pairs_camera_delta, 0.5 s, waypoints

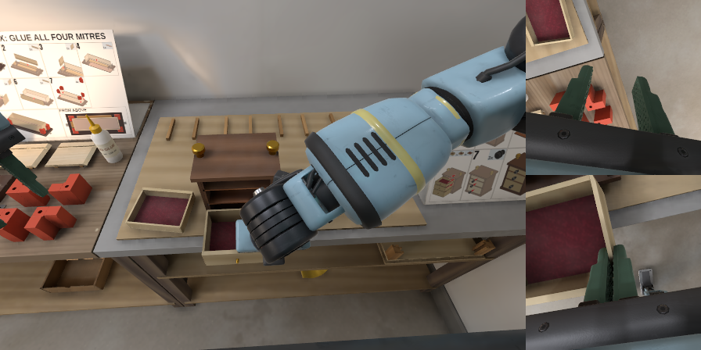R 12 133 477, -3 37 93, 100 -4 4, 3. L -317 35 307, 0 64 77, -45 68 -57, 44. Base. Head -3 50. Camera 518, 0 -64 -77

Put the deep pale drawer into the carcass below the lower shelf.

R: position x=+5 y=-12 z=+12 rotation rx=-0.5 ry=+0.4 rz=-0.3 grip=-3 | L: position x=+0 y=+0 z=+0 | base forward=+0 left=+0 turn_left=+0.0 | head pan=-0.1 tilt=+0.0
